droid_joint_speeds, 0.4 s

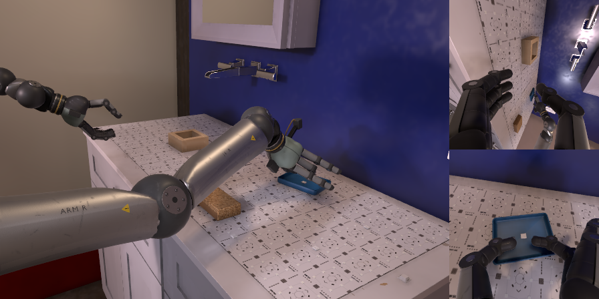R joints 76 -4 -35 38 -32 -60 139, 888 -25 930, 72 3 -70, 17 -98 13, 22, tips 0 -21 129, 23 101 130, 0 19 131, -23 101 130. L joints 69 113 -66 136 -25 -9 -75, 514 421 1004, 89 -15 -43, 43 -7 90, 40, tips 0 30 145, 23 -28 146, 0 -28 147, -23 -28 146. Torso joints 583. Camera 227 -668 1311, 51 79 -34, 85 -53 3

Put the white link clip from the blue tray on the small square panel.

[0.23, -0.19, 0.08, -0.70, 0.20, 0.30, -0.36, 0.82, 0.000, 0.000, 0.000, 0.000, 0.000, 0.000, 0.000, 0.000, 0.000, 0.000, 0.000, 0.000, 0.00, 0.00, 0.00, 0.00, 0.00, 0.00, 0.00, 0.68, 0.000, 0.000, 0.000, 0.000, 0.000, 0.000, 0.000, 0.000, 0.000, 0.000, 0.000, 0.000, 0.000]
